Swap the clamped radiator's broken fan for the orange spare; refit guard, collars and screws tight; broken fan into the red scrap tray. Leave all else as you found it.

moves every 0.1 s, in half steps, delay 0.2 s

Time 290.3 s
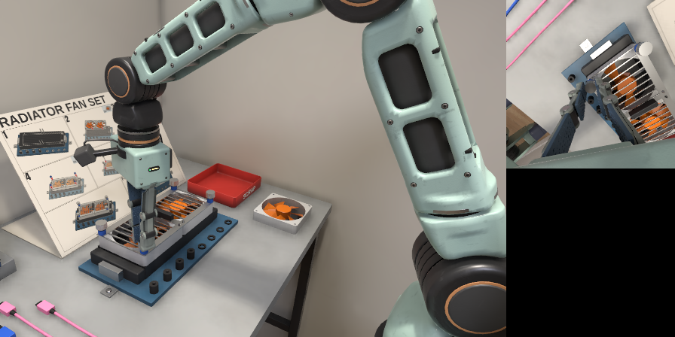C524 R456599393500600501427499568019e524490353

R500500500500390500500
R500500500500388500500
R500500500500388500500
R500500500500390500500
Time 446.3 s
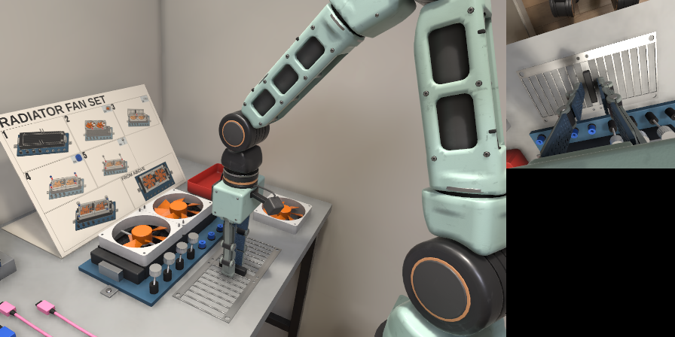C524 R498618403500600501455501411034e547485369

R500478500500500500540
R498458501500500500540
R500434500500500500540
R500418500500500500529
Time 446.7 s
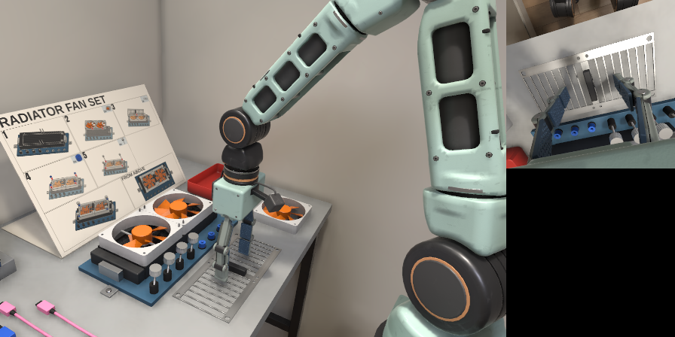C524 R498616404500600501455501411091e549484367

R496426501500504500500
R488450502500512500500
R468474506499530498500
R447490507497550499500
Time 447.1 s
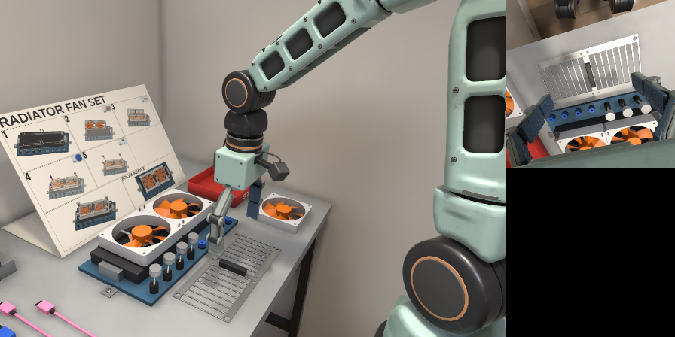C524 R497600403499600501454501411134e554480358

R421498512498574501500
R401500516500592500500
R394502514500598500500e435530548
R392500515501602502500e432534541
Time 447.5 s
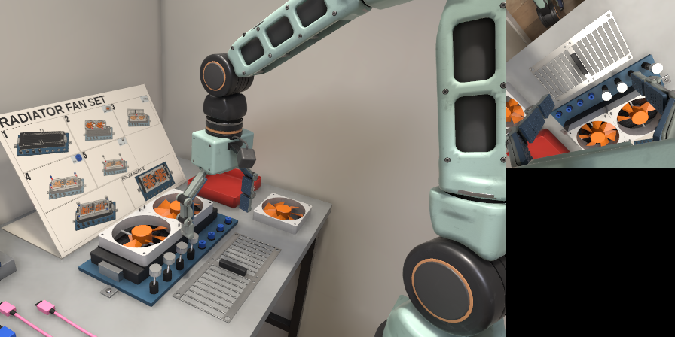C524 R486596405500600501424500435134e549482363

R399500515501600502500
R402502513501592502500
R425506511501570502500
R449510506501550502500
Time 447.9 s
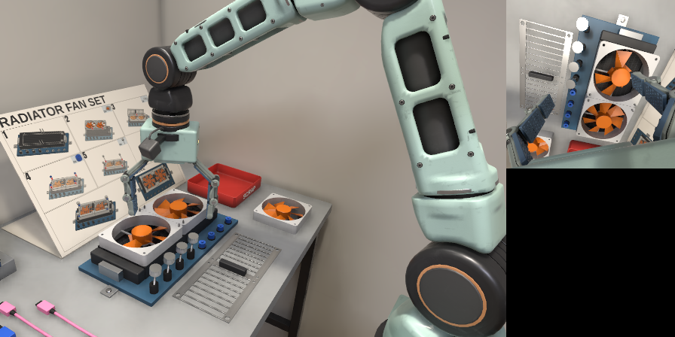C524 R463596409500600500400500505134e533490372

R474520504501528504500
R488526502501510504500
R496518501501502502500
R498506501
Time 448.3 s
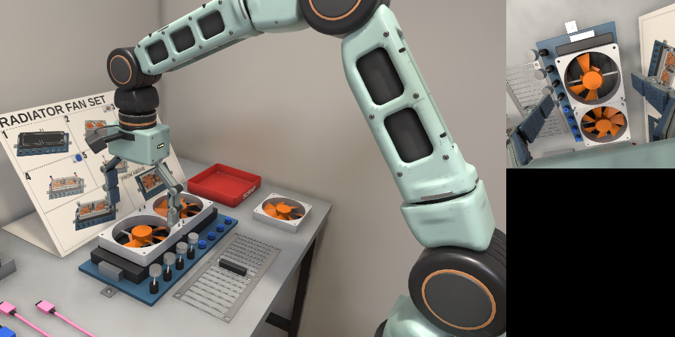C524 R451599410500600500410500544134e523496374

hold
R502500499500500500500
R500502500
R500510500
